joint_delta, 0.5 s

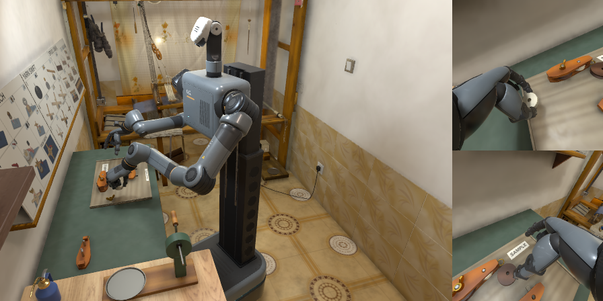R joints -34 26 2 132 -10 -74 101, 376 -445 130, 42 10 -90, 14 -99 -4, 54, tips 17 -2 124, 28 93 125, 6 44 75, -13 40 67. L joints 44 16 -80 97 11 -65 87, 450 -181 82, -9 -24 -97, -97 26 2, 18, tips 16 -21 123, 25 -67 125, 6 -44 65, -13 -41 58. Torso joints 707. Base. Camera 770 1007 872, -55 -69 -47, -79 61 2

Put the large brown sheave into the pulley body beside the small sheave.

R528445409412370502613501t500500500i500500500m500500499r500500500 L567650554503718652278485t504481496i498520493m500499498r500500500
